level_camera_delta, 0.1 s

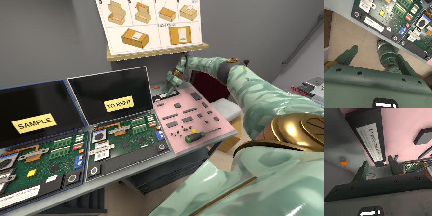R 23 435 565, -51 82 -25, 44 0 -90, 56. L -415 207 10, 0 100 0, 81 0 59, 110. Base. Head -36 46. Camera 478, 0 72 69, 100 0 0

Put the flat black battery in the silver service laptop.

R500506499500500500500 L500500500 B500500500 E501500
